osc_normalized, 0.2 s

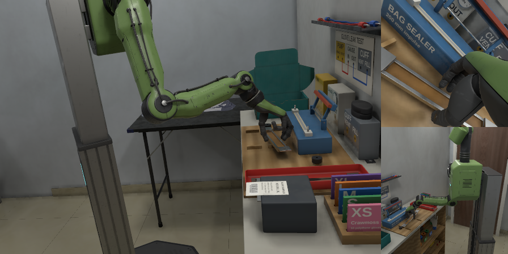R 449 -328 897, -6 -10 -99, 92 -38 -1, 43, tips 15 18 125, 24 76 126, 6 76 125, -10 40 66. Base. Camera -188 -1217 1317, 34 89 -31, 91 -39 -12

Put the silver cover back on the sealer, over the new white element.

[0.000, 0.000, 0.000, 0.000, 0.000, 0.000, 0.15, 0.005, 0.018, 0.000, 0.000, -0.019, 0.000, 0.004, -0.013, 0.000, 0.000, 0.000, 0.000, 0.000, 0.000, 0.000]
